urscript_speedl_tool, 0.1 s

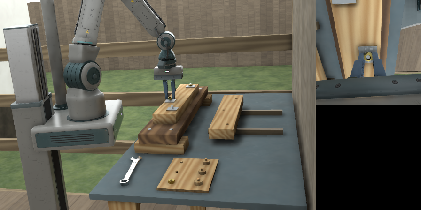R 16 417 1635, 0 100 0, -98 0 21, 16. Base. Camera 553, -2 27 96, 100 8 0

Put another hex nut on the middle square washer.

speedl(in_tool([0.000, 0.000, 0.000, 0.00, 0.00, 0.00]), a=5)
rq_move(187)
set_base([0.000, 0.000, 0.00])
